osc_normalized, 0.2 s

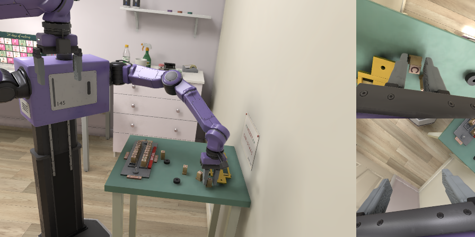R 391 -163 452, 0 0 -100, 0 100 0, 94. L 644 312 29, 0 0 -100, -63 -77 0, 31. Base. Camera 1153 -476 666, -63 68 -38, 71 70 10

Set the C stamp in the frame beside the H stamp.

[0.000, 0.000, 0.000, 0.000, 0.000, 0.000, -1.00, 0.000, 0.000, 0.000, 0.000, 0.000, 0.000, 1.00, 0.000, 0.000, 0.000]
